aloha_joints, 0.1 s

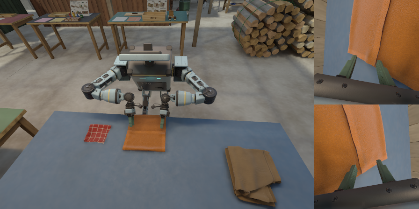R joints 118 40 -95 131 -142 82 4, 514 -111 865, 68 12 -72, 72 1 69, 50. L joints 116 40 -93 131 36 -84 3, 515 115 864, 70 -10 -71, -71 0 -70, 50. Torso joints 330. Base. Camera 1131 164 1736, -69 -8 -72, -8 100 -4
[2.017, 0.699, -1.630, 2.294, 0.630, -1.461, 0.046, 0.46, 2.062, 0.694, -1.664, 2.286, -2.472, 1.424, 0.063, 0.46, 0.330, 0.000, 0.000, 0.000]

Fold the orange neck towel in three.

[2.029, 0.701, -1.614, 2.295, 0.659, -1.466, 0.037, 0.46, 2.076, 0.695, -1.649, 2.285, -2.441, 1.428, 0.051, 0.46, 0.330, 0.000, 0.000, 0.000]
